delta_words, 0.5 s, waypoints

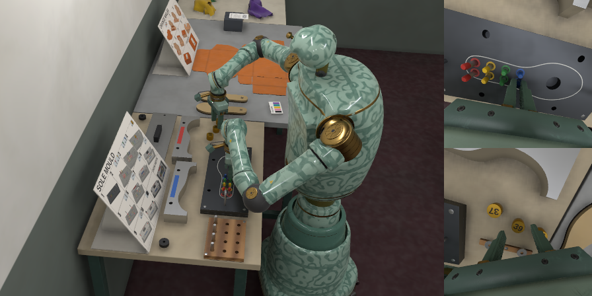R 22 1212 1753, 0 100 0, -42 0 91, 52. L 78 1218 1417, 0 100 0, 8 0 100, 8. Base. Camera 1262, 2 61 79, 100 -4 0

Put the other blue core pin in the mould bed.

R left 2 down 9 L down 4 tipaway 0 open 12 B500500500
